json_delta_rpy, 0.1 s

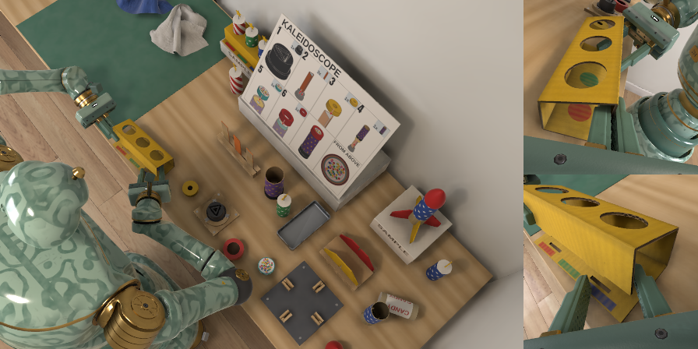R 372 121 17, 55 67 -51, 77 -63 0, 46. L 374 266 50, -7 -92 -38, -98 -1 19, 3. Base. Camera 198 -502 1416, 26 25 -93, 69 -72 -1

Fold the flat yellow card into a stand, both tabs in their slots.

{"left": {"position": {"x": -0.7, "y": 0.0, "z": -2.8}, "rotation": {"roll": 1.3, "pitch": -2.3, "yaw": 0.0}}}
